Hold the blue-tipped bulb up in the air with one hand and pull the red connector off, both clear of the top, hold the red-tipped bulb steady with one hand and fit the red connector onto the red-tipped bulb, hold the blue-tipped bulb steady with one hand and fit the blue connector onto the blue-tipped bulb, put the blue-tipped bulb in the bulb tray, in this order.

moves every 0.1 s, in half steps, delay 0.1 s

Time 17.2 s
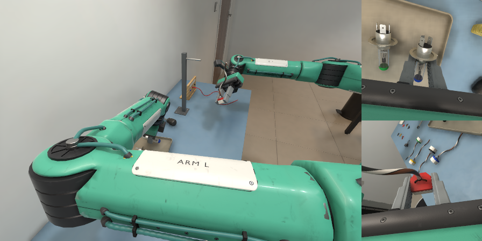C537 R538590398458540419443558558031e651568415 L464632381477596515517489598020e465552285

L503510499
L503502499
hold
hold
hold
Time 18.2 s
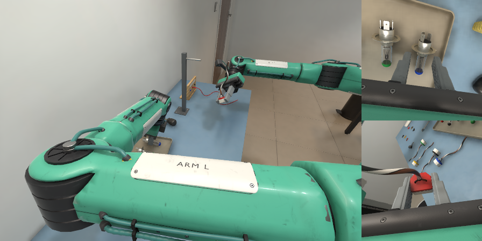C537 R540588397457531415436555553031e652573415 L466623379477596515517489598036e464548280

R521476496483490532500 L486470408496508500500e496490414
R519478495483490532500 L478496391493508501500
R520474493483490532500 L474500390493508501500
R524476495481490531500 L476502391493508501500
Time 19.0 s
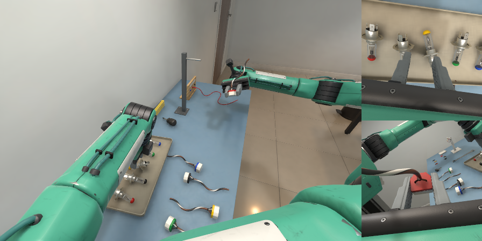C537 R548578396466490406410531530031e652588409 L457618337478597510529496596036e469549238

R514488497491494516500 L478504400495508502500
L485512427497506501500
R504496500498500504500 L493520458497504501500
L500516485
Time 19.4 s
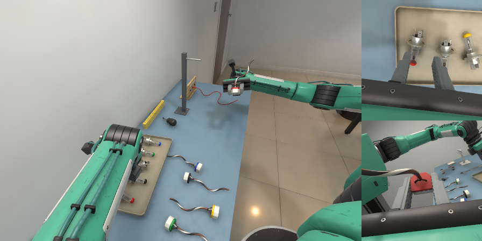C537 R550576395470482406406523525031e651590408 L453621319477597509534499594036e474549224

hold
hold
hold
hold
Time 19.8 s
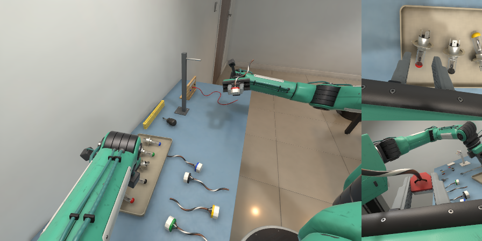C537 R549576395470482406406523525031e651590408 L453622319477597508535500594036e475549224

hold
L502498501
hold
L502498501
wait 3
L500508500
L496522500
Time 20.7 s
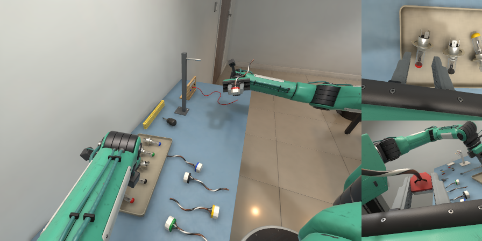C537 R550576395470482406406523526031e651590408 L453622319477597508535500594036e474549225

L493538501
L490546503
L492538503
L496526500
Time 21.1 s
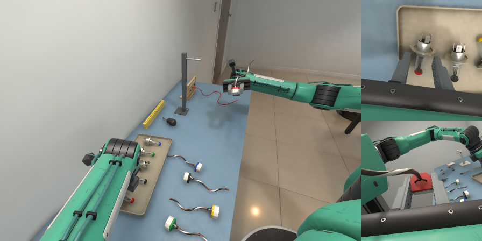C537 R549576395470482406406523526031e651590408 L450631319477597508534500594036e473549228

L500510500
hold
hold
L503496499500500500464
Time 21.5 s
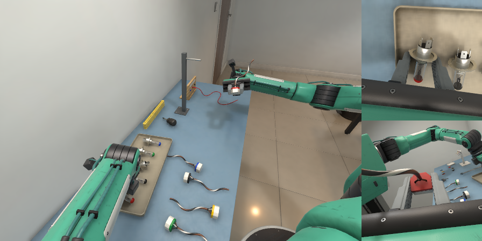C537 R550576395470482406406523525031e651590408 L450633320477597508534500594036e472549228

hold
hold
hold
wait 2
L503480499
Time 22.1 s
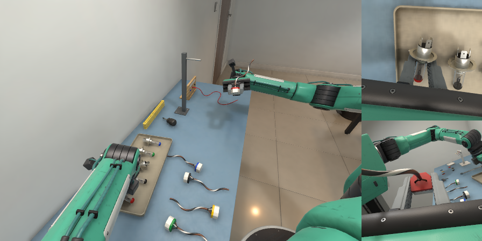C537 R550576395470482406406523526031e651590408 L450633320477597508534500594020e472549228

L503458499
L511428505503504499500
L525412512504510500500e511504485
L549426529507520499500e505506493
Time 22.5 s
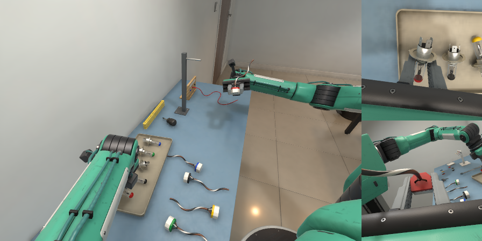C537 R550576395470482406406523525031e651590408 L452621321478597510537499593020e474549225

L571454542510530496500e500504504
L583470551513534495500e495498511
L584476549516536493500e495498513
L584476547516536493500e491498516
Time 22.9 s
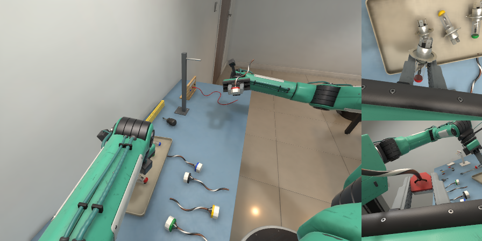C537 R550576396470482406406523525031e651590408 L467613331485596523558489581020e474549226

L584476547515536495500e489498521
L586476548513536495500e487498527
L586476548514536493500
L586474548516536493500
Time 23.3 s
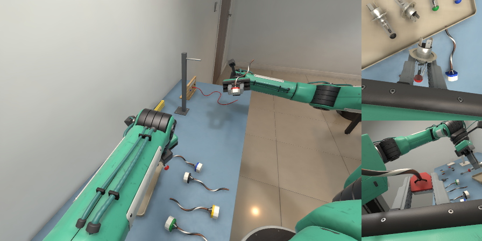C537 R550576395470482406406523525031e651590408 L485609341496593535576479562020e471549231

L586474548515536495500
L587476546515536495500
L586476548515536495500
L587474546516534493500
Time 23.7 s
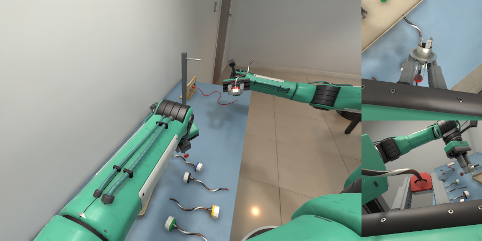C537 R550576395470482406406523525031e651590408 L502604351510589544588471538020e468548239

Re494500498 L585474546514534493500e483488558
L586474544513536495500
L586474544515536495500
R506498496498498504500 L586476544515536495500
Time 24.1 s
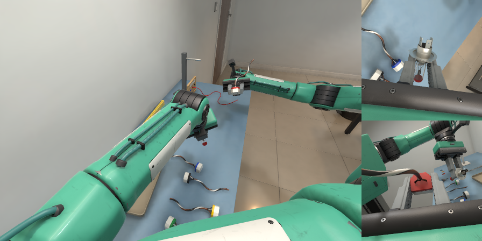C537 R550576395470482406406523525031e650590408 L520599361526584548593465511020e465546252

R507496492495496507500 L586474544515536495500
R513492490492494514500e492508493 L588474545515536495500e493490579
R517492485490494520500 L587476542514534493500e494490578
R517500475490494520500 L585474541514534493500e501490582
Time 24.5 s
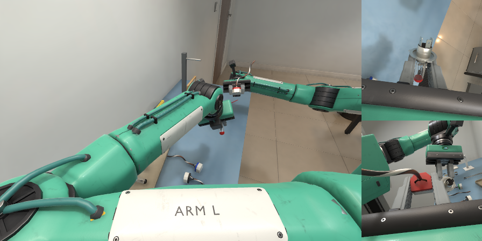C537 R551575394475475406403515521031e650592406 L537594370541578548591462484020e463544268

R512508466491494516500 L584476539513534495500e503496583
R505514467494496508500 L565480531512526496500
R501510472 L544484520508518497500
R501510481 L522492509
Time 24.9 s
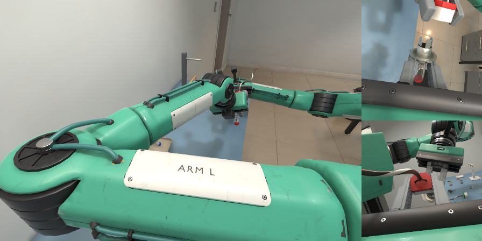C537 R552578387480469407402509518031e650598403 L550591377553573544585461463020e464544281

hold
hold
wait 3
L503500497
hold
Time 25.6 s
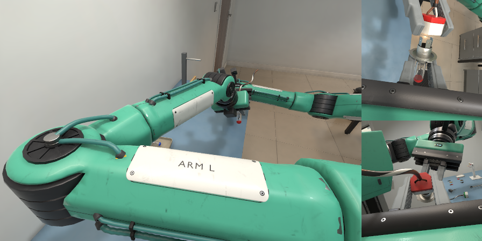C537 R552578387480469407402509518031e650598403 L551590378553572544584461463020e464544282

hold
hold
R500502494499500502500
R498506488
hold
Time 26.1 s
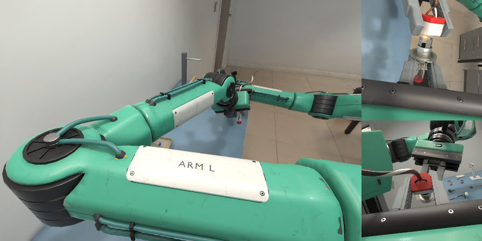C537 R552579386480469407402509518031e649599403 L551591377553572544584461463020e464544282

R502500494
hold
hold
R503500499497498501500
R501502498
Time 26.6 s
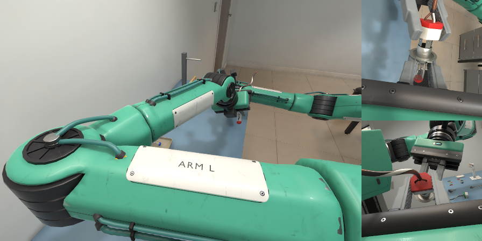C537 R552579385480469407402509518031e649599402 L551591377553572544584461463020e464544282

R502502496
R502500496
R504500495
R503502493
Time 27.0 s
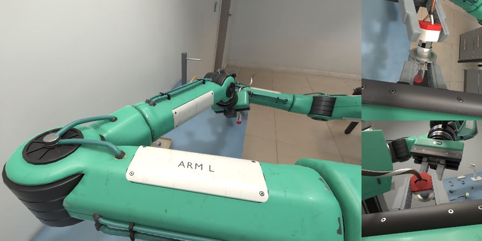C537 R551580385481468407402508517031e649600402 L551591377553572544584461463020e464544282

hold
L503496499
hold
hold
R502502494503500499500 L503494503503500499500
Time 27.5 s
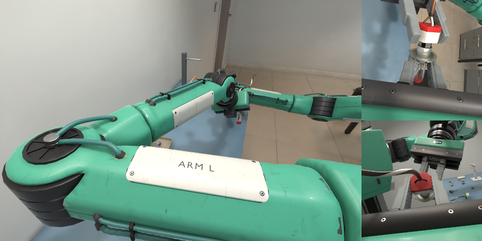C537 R551580384481467407402508517031e649600402 L551591377553573544584461463020e464544282

R502504490 L504492506504500500500
R502508486504500500500 L503490508
R501512481503498497500 L504488510505498498500
R504512480501490492500 L504486510
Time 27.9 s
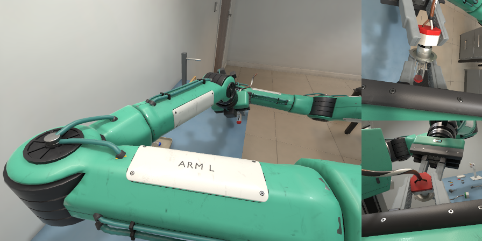C537 R551581384481468407402509517031e649600402 L551591378553572544584461463020e464544282

R506510479501484487500 L502486512
R502510479503494497500
R497510481508510507500
R495510481509518515500 L501484513
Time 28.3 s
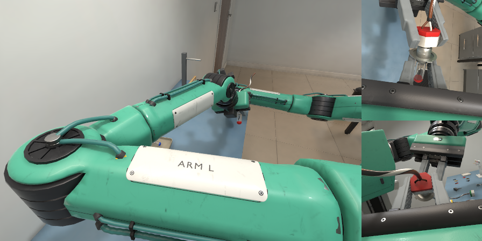C537 R551581383482468407402510516031e649600401 L551591378554572544584461462020e464544282

R494510482509518515500
R497510481506504502500
R501510481500488489500
R506510481498478484500
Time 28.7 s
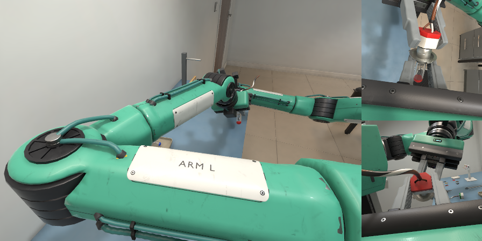C537 R551581383479469407402507519031e650601401 L551591378553572544584461463020e464544282

R508510480500478485500
R503508482504494495500
R499508482506510507500
R496510483508516512500
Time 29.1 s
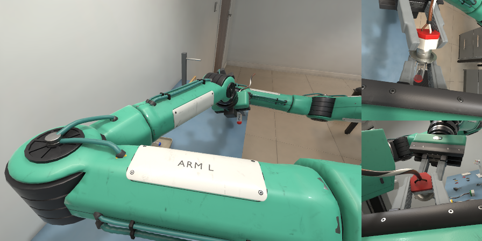C537 R551582383482468407402510516031e649601401 L552591378554572544584461462020e464544282

R494510482508514512500e512506498
R499510482506502502500
R501510481501490492500
R506510481501484487500
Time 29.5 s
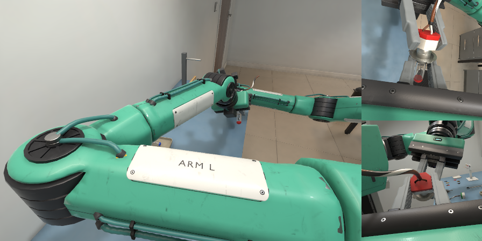C537 R551582383480469407402507519031e650601401 L551591378553572544584461463020e464544282

R506508481501484487500
R503508482502494494500
R499508482505506504500
R496510483507512509500
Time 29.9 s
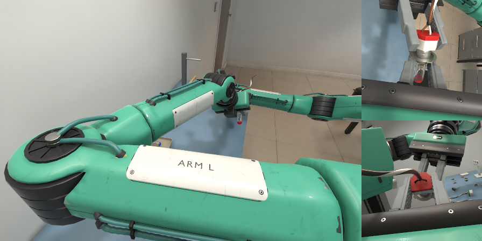C537 R551582383481469407402510516031e649600401 L552591378554572544584460463020e464544282

R496510483507514509500
R499510482504504502500
R501508481502492494500
R504508480500484489500
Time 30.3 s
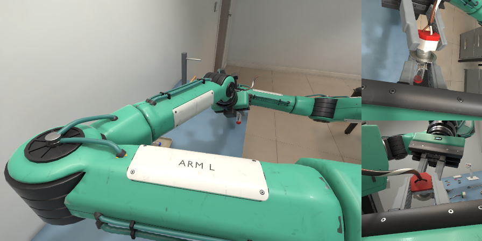C537 R551582383480469407402508519031e650601401 L551591378553572544584461463020e464544282

R505510478500484489500
R504510480502492494500
R501508483506502502500 L502486512
R499504487503504503500 L501488509
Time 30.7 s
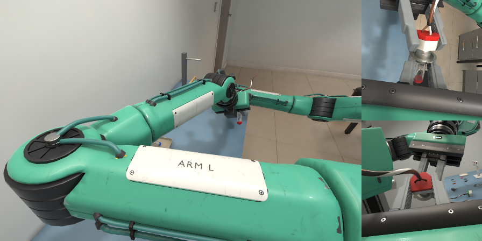C537 R551582382482469407402510516031e649601401 L552591378554572544584460463020e464544282

R499502491501502503500 L501490503504500502500
R502498496499500502500 L501494498502500501500
R502496501497500501500 L500498494500500500500
L502500494
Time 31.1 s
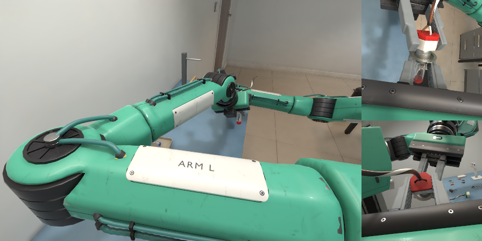C537 R551582382481468407402509517031e649601401 L551591377553572544584461463020e464544282

hold
hold
R505496504498500499514
hold
R504498502
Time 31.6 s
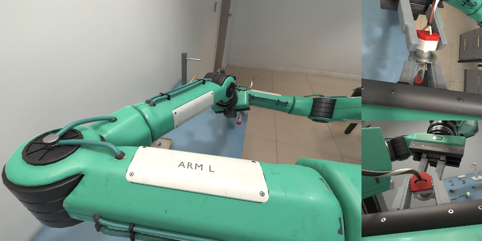C537 R551582383481467407402509517045e649601401 L551591377553572544584461463020e464544281

hold
R505500509
R509504525
R510510543503500503500 L494500493497498501500
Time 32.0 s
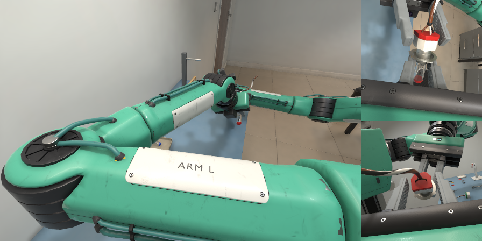C537 R552582385481467407402509517045e649601401 L551591377553572544584461463020e464544281

R510518556508496506500 L479504487495492502500
R504520538518492509500 L458510476489484500500
R494520500527490513500 L435516463482476501500
R486516471532488517500 L421518455480470502500e497500428
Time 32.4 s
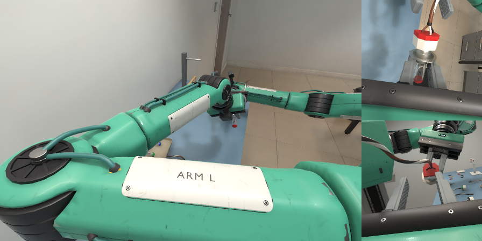C537 R552587392487477404401501513045e642595402 L542593372548576544588459475020e463545273

R485516463534486518500 L416518451478466502500e504494428
R485518463534484518500e456462497 L416520451478466502500
R486520466532486517500 L416522453477466504500
R483516467532486517500 L415520454477468504500
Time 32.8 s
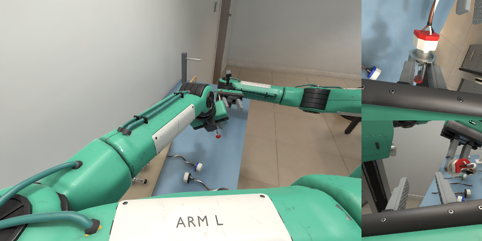C537 R548591385499499400401487501045e634588402 L524598362537583541591458504020e464544257

R483520467534486518500 L416522453475466503500
R483516467534486518500 L416520451476466501500
R483518467534486518500 L416520451478466502500
R482518469534488518500 L416518451477468504500
